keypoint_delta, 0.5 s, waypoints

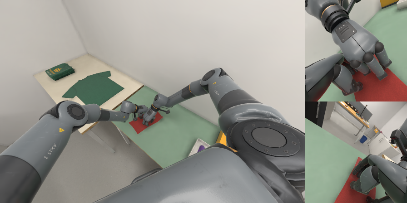R -23 715 368, -1 100 2, -81 0 -59, 20, tips 17 29 124, 25 65 125, 6 66 125, -13 40 67. L -68 717 429, 0 100 -1, -81 0 -59, 33, tips 17 -22 123, 26 -72 124, 6 -72 125, -13 -41 66. Base. Camera 738, 0 78 63, 100 0 0

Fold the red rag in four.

R500509499505500503497500498t500501500i500500500m500499500r500501499 L500508499505501504495501497t500496500i500504500m500505500r500500500 B500500500
